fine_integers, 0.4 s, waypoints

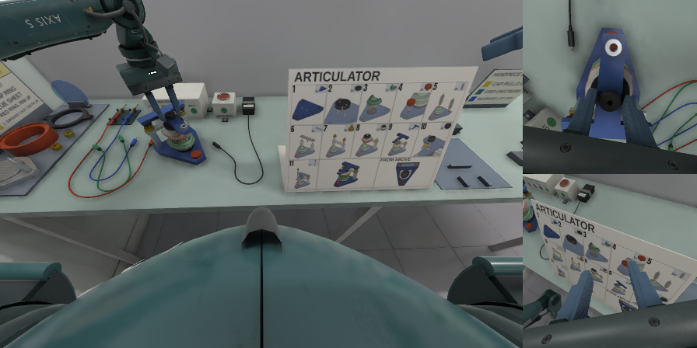R 412 -351 317, 54 46 -71, 64 -77 0, 44. L 515 244 139, 0 1 -100, -63 78 0, 33. Base. Head 0 52. Camera 104 0 403, 62 0 -79, 0 -100 0
41249,-35109,31734,-25204,-9192,-10445,4426,51518,24425,13918,-10415,29595,65,3271,0,0,0,13,9083

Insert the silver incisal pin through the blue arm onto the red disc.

41251,-35095,31742,-25203,-9196,-10448,4426,51512,24431,13919,-22249,22103,-90,3270,3,19,0,12,9078
